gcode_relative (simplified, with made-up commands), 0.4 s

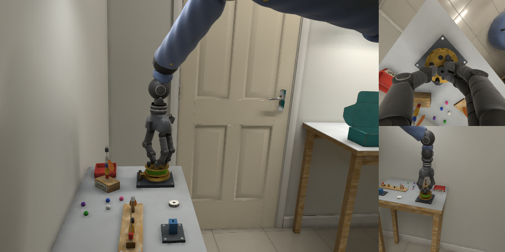R 665 -733 84, 1 0 -100, -45 89 0, 14, tips 0 -20 176, 15 14 177, -15 17 177. Base. Camera 1007 336 505, -39 -89 -25, -92 39 5

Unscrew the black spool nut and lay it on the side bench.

G91 G1 X0.4 Y-0.5 Z0.1 A-0.5 B0.1 C44.3 S0.0
